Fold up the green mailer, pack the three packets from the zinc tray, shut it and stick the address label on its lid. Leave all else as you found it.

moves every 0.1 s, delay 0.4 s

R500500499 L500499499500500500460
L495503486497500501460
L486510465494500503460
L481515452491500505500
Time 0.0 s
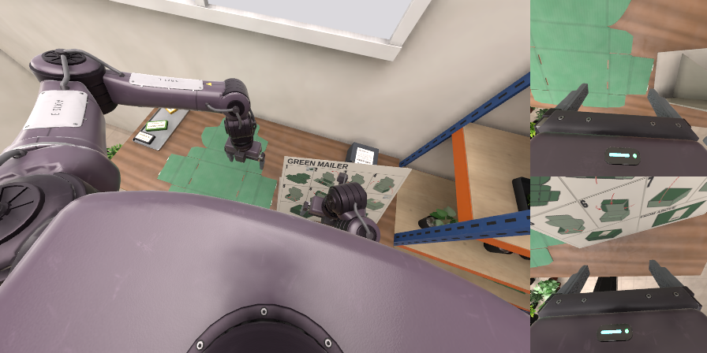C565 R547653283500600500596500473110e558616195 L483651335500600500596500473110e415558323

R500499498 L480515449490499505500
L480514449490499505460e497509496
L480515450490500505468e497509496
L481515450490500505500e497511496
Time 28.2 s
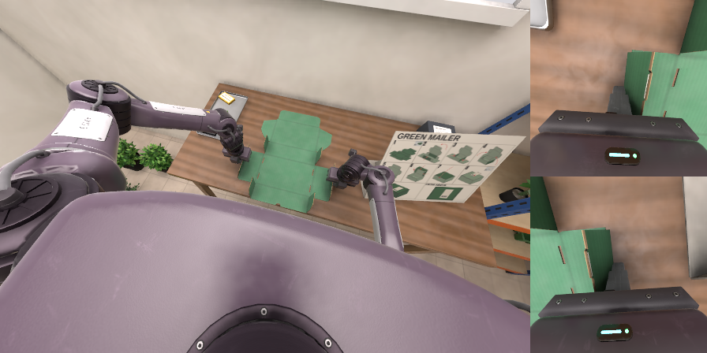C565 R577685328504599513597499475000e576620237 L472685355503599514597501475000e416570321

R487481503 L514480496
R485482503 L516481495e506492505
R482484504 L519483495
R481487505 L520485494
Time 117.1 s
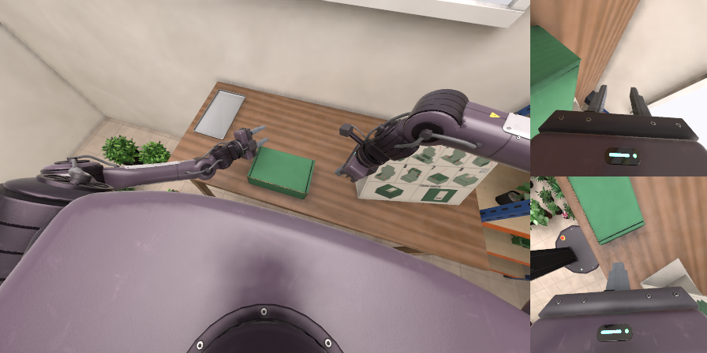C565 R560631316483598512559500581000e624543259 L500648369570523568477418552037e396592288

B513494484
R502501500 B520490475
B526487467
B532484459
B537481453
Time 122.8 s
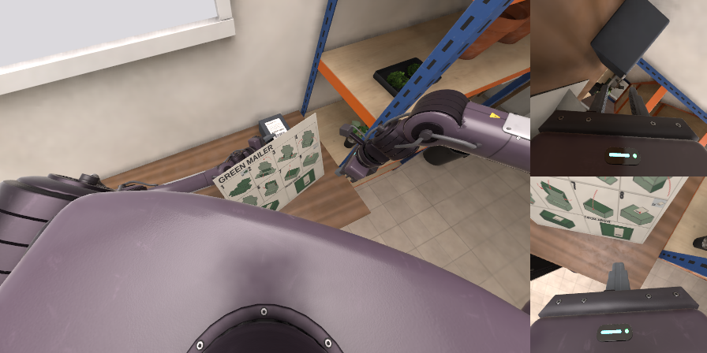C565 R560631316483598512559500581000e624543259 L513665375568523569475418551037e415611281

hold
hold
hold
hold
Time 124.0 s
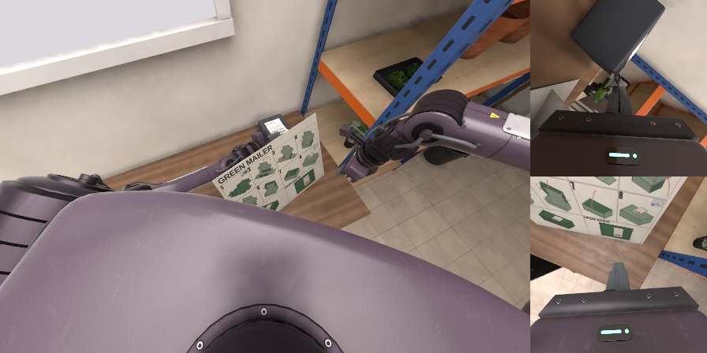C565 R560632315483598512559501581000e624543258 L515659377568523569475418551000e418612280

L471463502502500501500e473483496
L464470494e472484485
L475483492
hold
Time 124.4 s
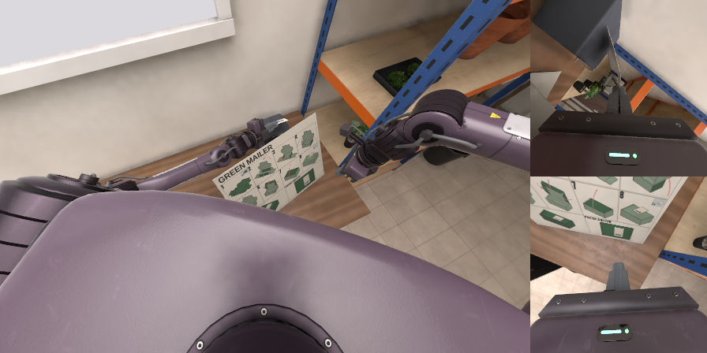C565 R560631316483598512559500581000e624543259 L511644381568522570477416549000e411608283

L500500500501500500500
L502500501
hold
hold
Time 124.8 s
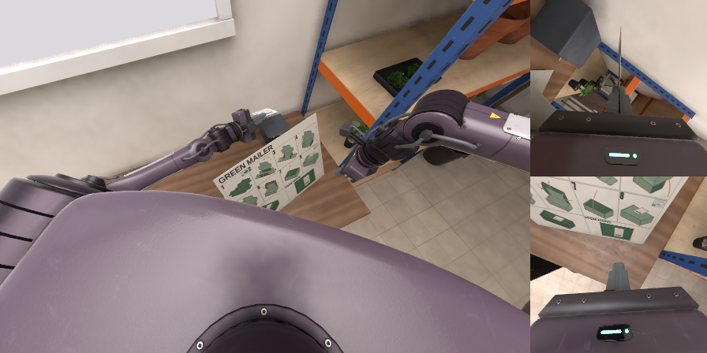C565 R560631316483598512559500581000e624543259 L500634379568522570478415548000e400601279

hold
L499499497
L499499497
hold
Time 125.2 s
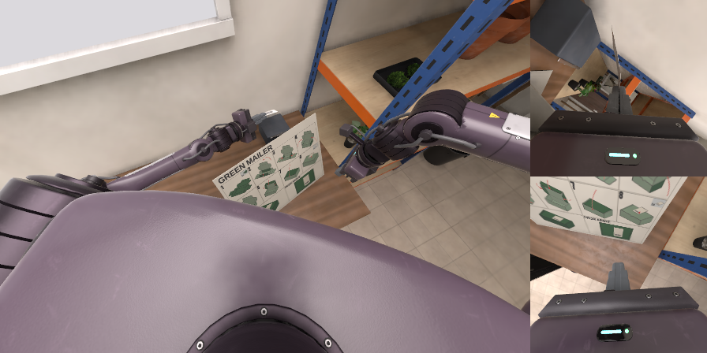C565 R560632316483598512559500581000e624543259 L500634380568521570478415547000e400601278

hold
hold
B498500503
B493501511
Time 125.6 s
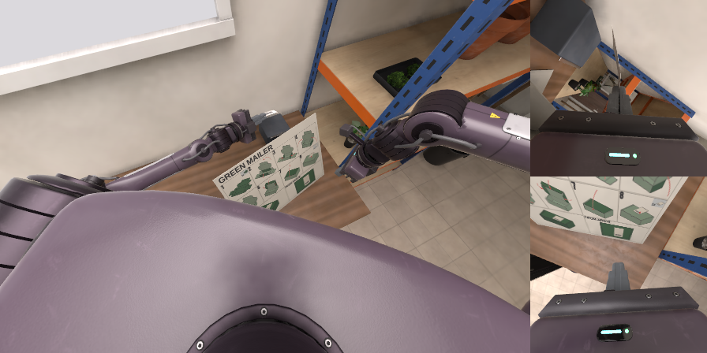C565 R560632316483598512559500581000e624543259 L499634379568521570478415547000e400601278

B485502522
B477502534
B469502545
B463503554
B458503561
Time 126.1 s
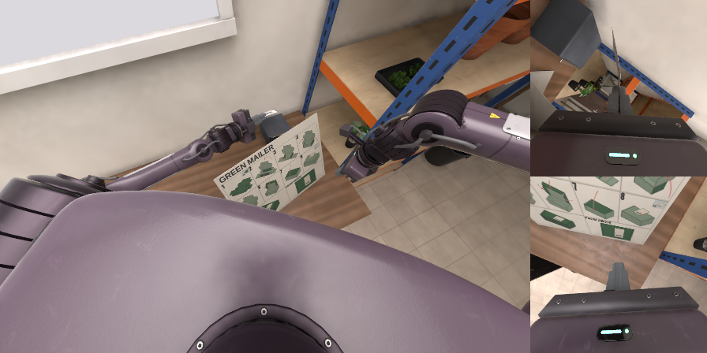C565 R560632315483598512559501581000e623543258 L499634379568522570478415548000e399601277

B453503568
B450503573
B449503576
B449503577
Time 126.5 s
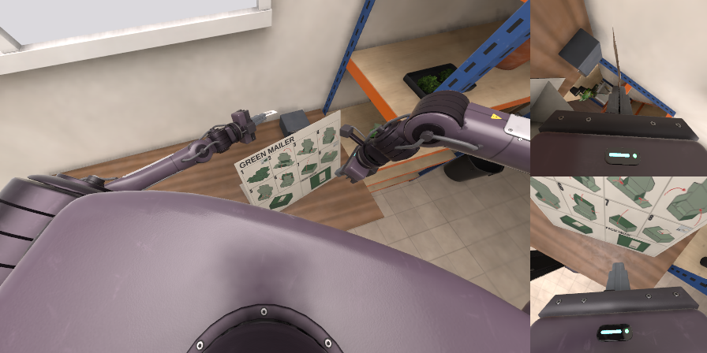C565 R560632315483598512559500581000e624543258 L499634378568521570478415547000e399600277

B449503576
B450503573
B454502568
B459502561
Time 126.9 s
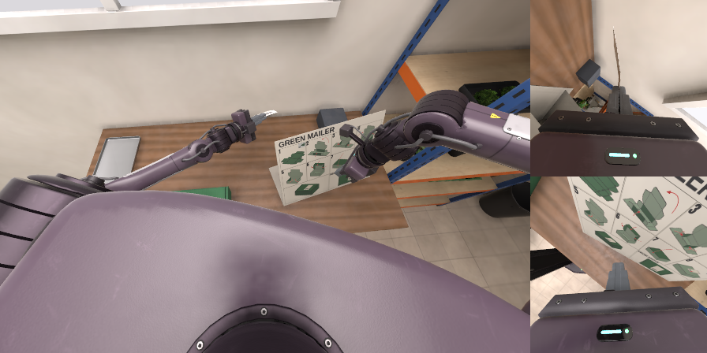C565 R560632315483598512559500581000e624543259 L499634379568521570478415547000e400601278

B464503554
B470503545
B477502534
B485501522
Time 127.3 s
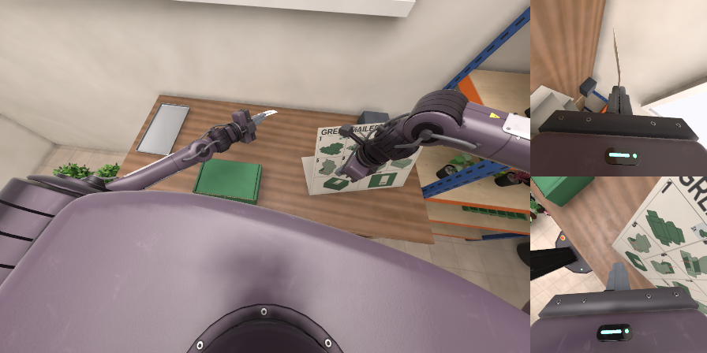C565 R560631316483598512559500581000e625543259 L500634379568521570477415547000e400601278

B493501511
hold
hold
hold
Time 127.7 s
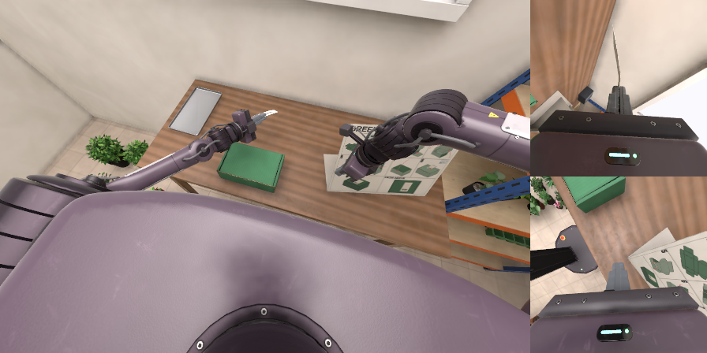C565 R560632316483598512559500581000e625543260 L500634380568521570478415547000e401601279

hold
hold
hold
hold
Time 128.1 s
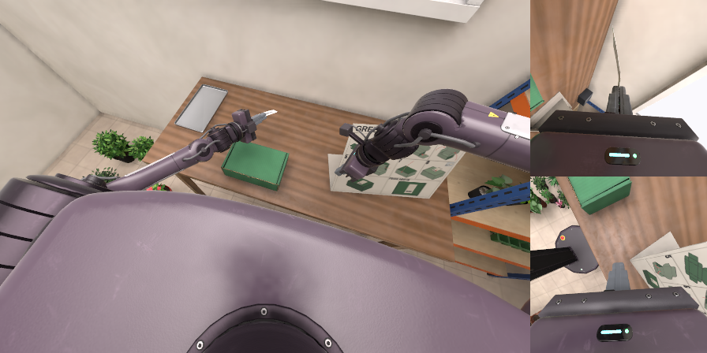C565 R560632316483598512559500581000e624543259 L500634380568521570478415548000e400601278

hold
hold
R485506508504497502500 L495501486501507500500
R470512518508493504500 L490503473502515500500
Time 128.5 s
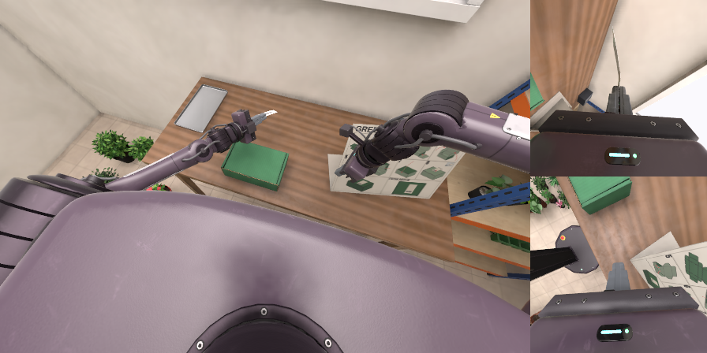C565 R560632316483598512559500581000e624543259 L499634379568521570478415547000e400601278

R464513521509492505500 L486505469502517500500
R464513522509492505500 L487505469502518500500
R464514522509492505500e486512521 L488505468503518500500
R465514522509493505500e485511521 L488504469503518500500
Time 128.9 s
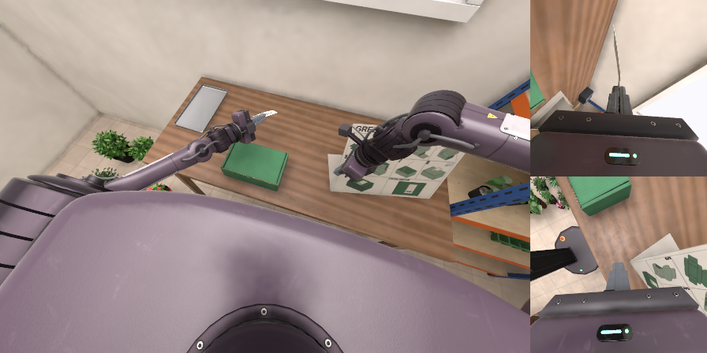C565 R557633317481597514557499582000e623544260 L499635377571521568480415548000e397599278

R466513521509493505500 L488505468502518500500
R466513520509492505500 L488505469502518500500
R465513521509492506500 L488505468503518500500
R465513521509492506500 L487505469502517500500
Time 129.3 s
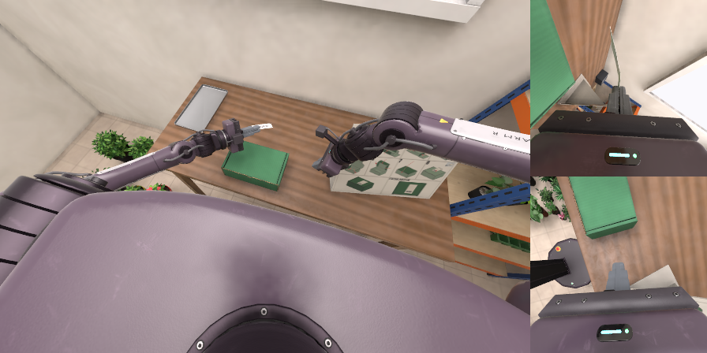C565 R542639327472593523547492588000e618549269 L494637364586519548493413548000e390590277

R465513521510492505500e481517516 L489510475500515500500
R468512519509493505500e481514515 L493514482499512501500
R481507512506496503500 L497510490499507501500
R494501503
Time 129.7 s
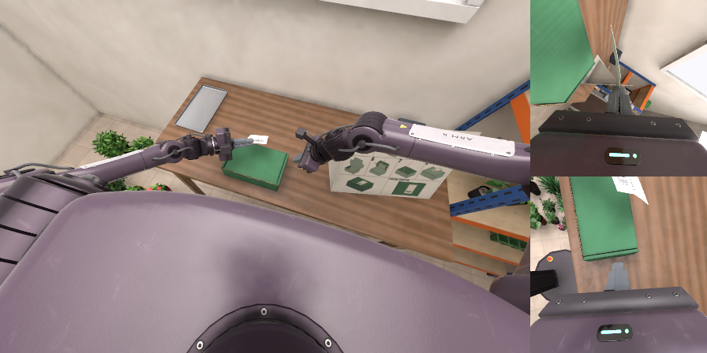C565 R527646337462587531538484591000e611557277 L488640350595518524506411545000e386583278

hold
hold
hold
hold
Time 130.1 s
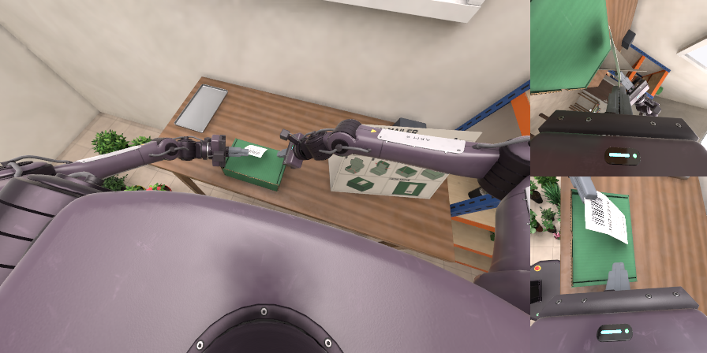C565 R514651344453581536530476592000e605562282 L485644342598519507514412545000e386581280

R501500501 L501500501
hold
hold
hold
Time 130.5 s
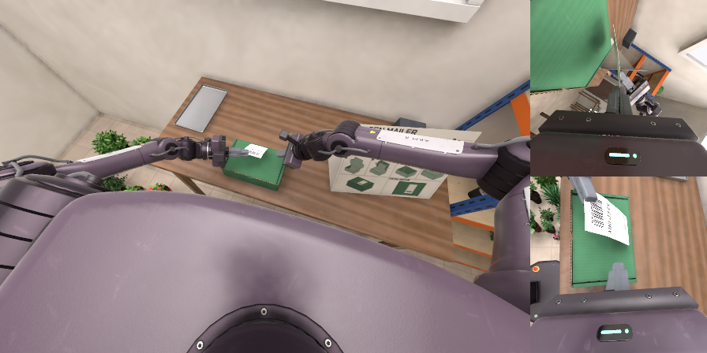C565 R514650344453580537530475592000e604562283 L485644342598519507514412544000e386581281

hold
hold
R493502505 L502507499
R485504512 L503515498
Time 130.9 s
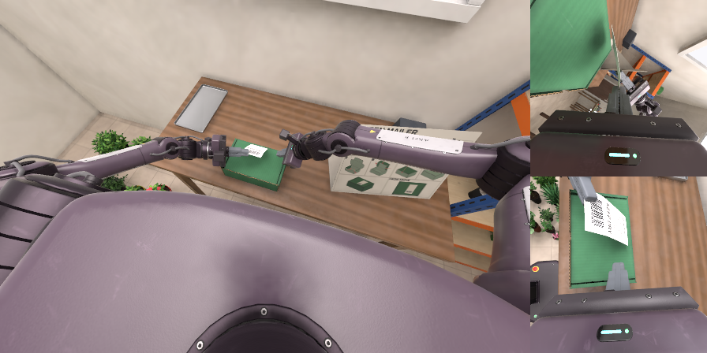C565 R514651345453580537530476592000e604562282 L485645343598519506514412545000e386582281

R481505514 L502516497498499501500
R481505514 L500513496496499502500
R482506512 L499511494494500502500
R482507510 L500509495492500503500
R483510508 L500507497491500504500
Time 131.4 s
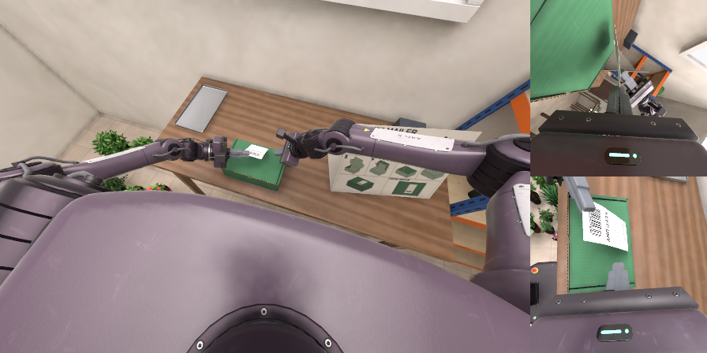C565 R510652348453580537530476592000e601564285 L485648343598519506514412545000e387584282

R483513506e477508509 L500505498490500504500
R483514505 L501504499489500504500
R484514505 L501502499490500503500
R490514502 L501500500494500502500
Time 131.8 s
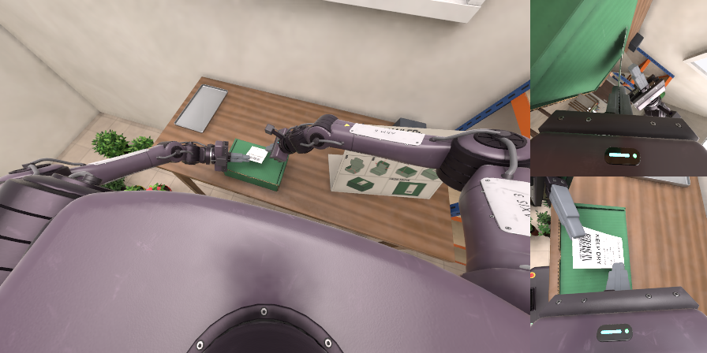C565 R502655353453581536530476592000e592567290 L485653341597523505517417553000e389586282

R497513499 L501500499498500501510
R501507498 L501498498500500500509
R502502498 L501496499501500500514
hold
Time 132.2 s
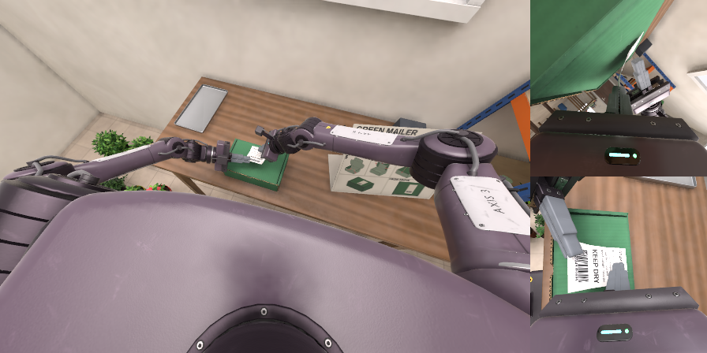C565 R494662356453581536530476592000e583571292 L485656341596528501521427565000e390586283

hold
hold
hold
hold
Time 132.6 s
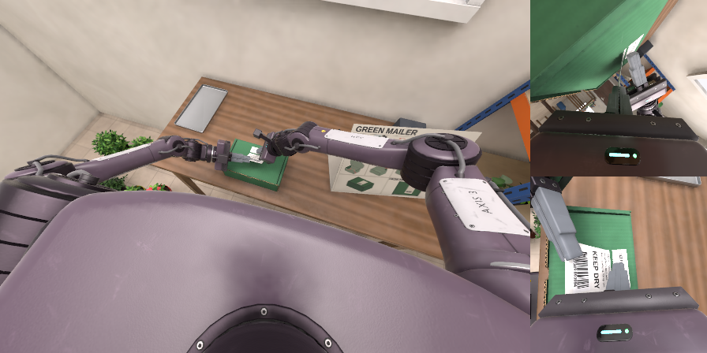C565 R493665357453580537530476592000e581573292 L485655341596529501521428566000e390586284

L500498497
L497490487501500499500e491488496
L494483478503500499486e483479489
R503497499 L495488482505496503500
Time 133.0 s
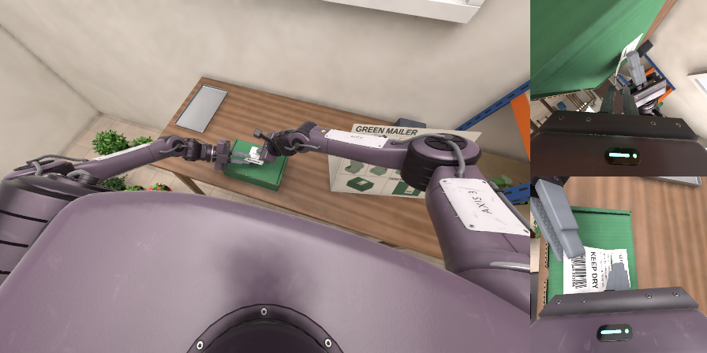C565 R493665357453580537530476592000e581574293 L485655341596529501521428566014e390586284

R504492500 L500497491506491506500
R506493506 L502500496506489507500
R508498511 L502501497506489507500
R505504508 L501501497506490508500
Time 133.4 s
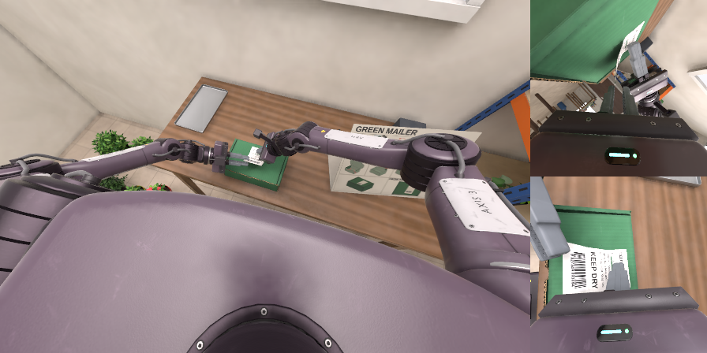C565 R493665357453580537530476592000e581574292 L484651337596528502521426564014e386581281

R501508502 L501501497506489508500
R500506499 L502502502506488507500
R501504498500500500500 L503503507506488507500
L504504510506487508500
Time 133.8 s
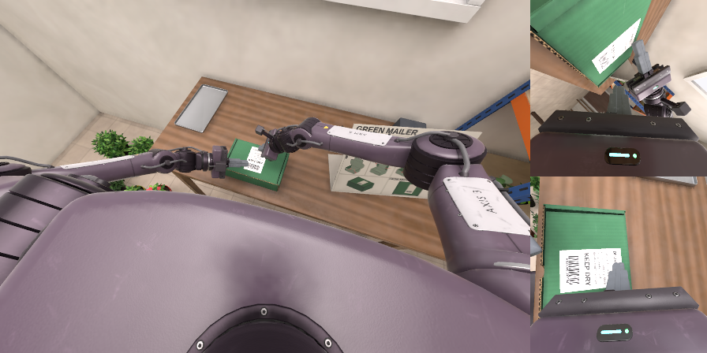C565 R495663359453580537530475592000e582572293 L484651334591537518519423561000e382574276

L504504511505487508500
L504504510505487508500
L503503509506487508500
L503503509506487508500
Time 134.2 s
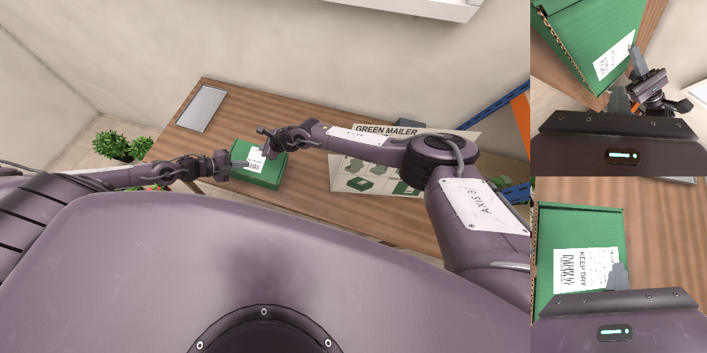C565 R495665361453580537530475592000e580574293 L484652336582544537518420557000e380573275

L503503510505487508500
L504506511504487508500
L506509512504488508500
L507510512503488508500
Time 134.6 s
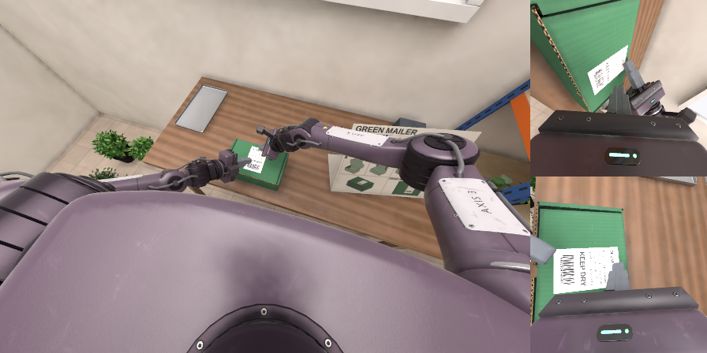C565 R495665361453580537530475592000e580574293 L486654341567550556517417554000e382580271

L507510512503487507500
L506510512503487507500e531532497
L506510510502488507500
L504511506501493505500
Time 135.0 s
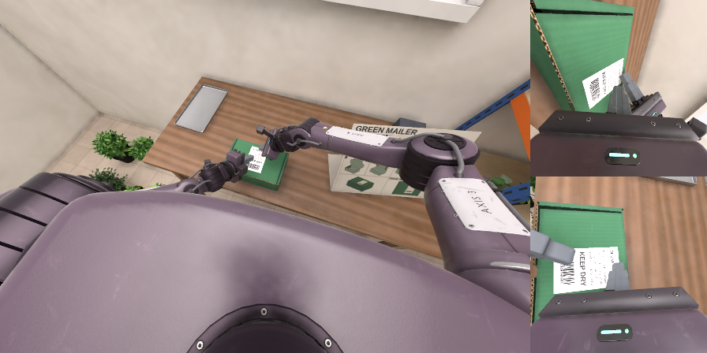C565 R495664361453580537530475592000e580574293 L487657346548553570517416551000e389592267

L501512499
L496506489
L493503479
L491503473
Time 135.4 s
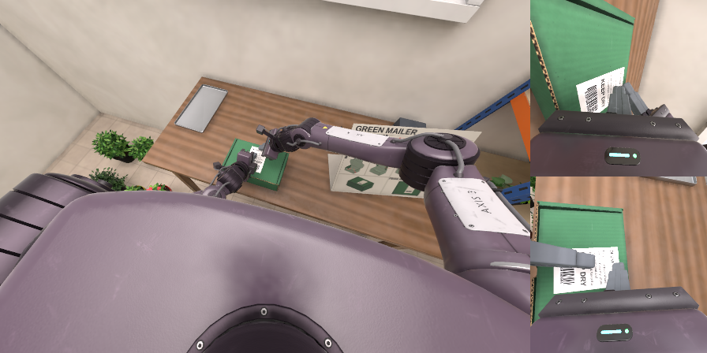C565 R495664361453580537530475592000e580574293 L490662352528554579516416552000e402606265

L491503471
L492503471
R502502498 L493501474e492493492
R503491497e503492502 L495490481e491492497
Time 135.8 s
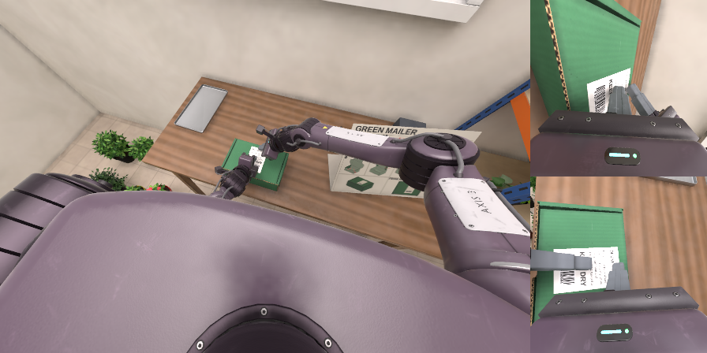C565 R495664361452580537530476592000e580574293 L489664348526554580517416551000e403607262

R506479494500500499530e511485501 L495478488499500500530e489490500
R516471483500500500500e527482494 L489474488e484484500
R528471471e540481486 L481477483e479476499
R532471466e543481481 L478478480e477472501
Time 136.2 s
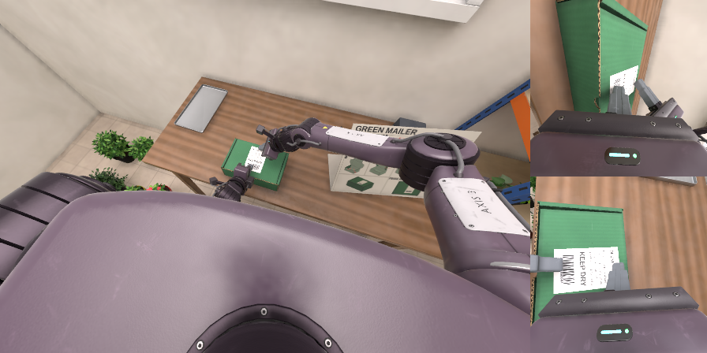C565 R495664361452580537530476592000e580574293 L485665338526554580517416551000e399604258

R532471465e542481477 L477479481
R532472466e538481475 L475480482
R529474469 L477481484
R518484480 L487489489
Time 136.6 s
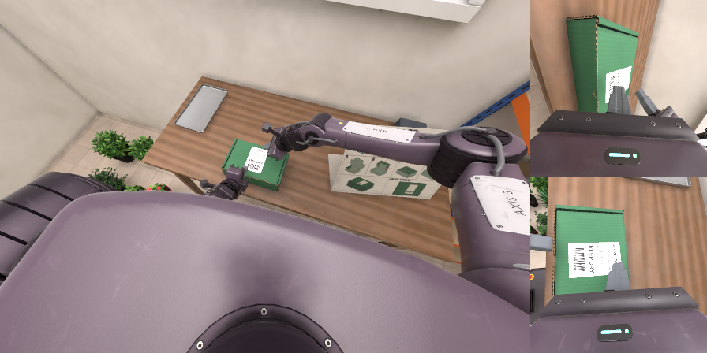C565 R502654354453580536530476592000e592566290 L480655331526555580517416552002e392597256

L496496496
hold
hold
hold
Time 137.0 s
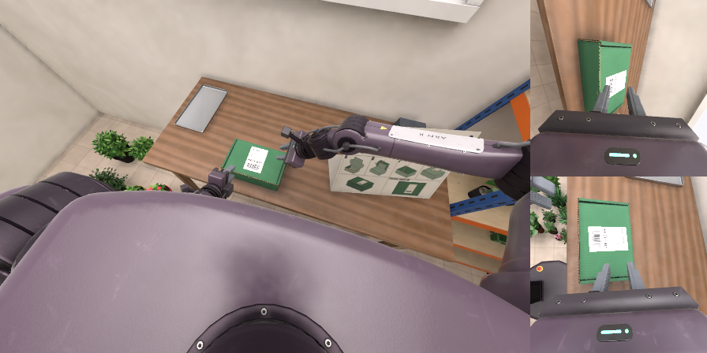C565 R516642340453580537530476592030e609558280 L469647324526554580517416552030e382582259

hold
hold
hold
hold
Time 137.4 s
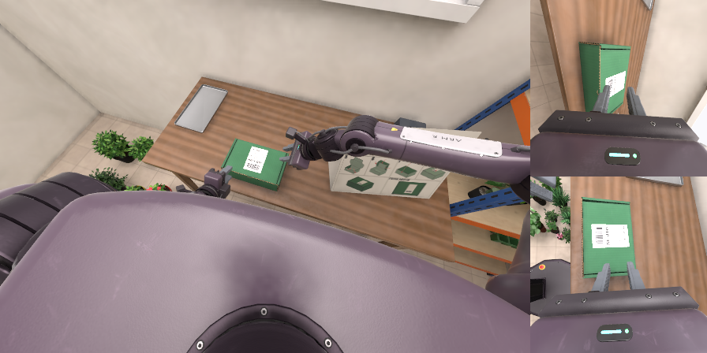C565 R517641339453580536530476592030e611557278 L468646323526554580517416552030e381581259

hold
hold
hold
hold
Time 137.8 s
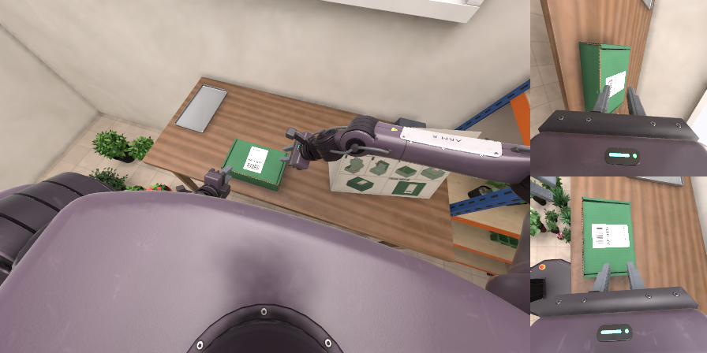C565 R517641339453580536530476592030e611557278 L468646323526554580517416552030e381581259

hold
hold
hold
hold
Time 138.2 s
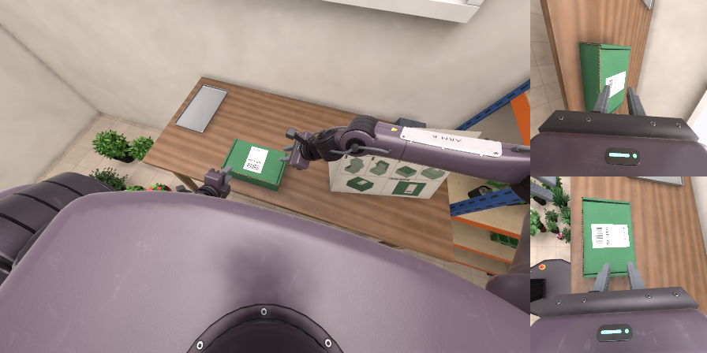C565 R517641339453580536530476592030e611557278 L468646323526554580517416552030e381581259

hold
hold
hold
hold
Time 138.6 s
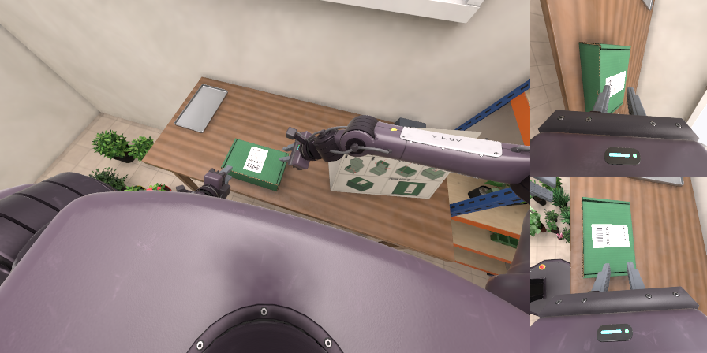C565 R517641339453580536530476592030e611557278 L468646323526554580517416552030e381581259

done
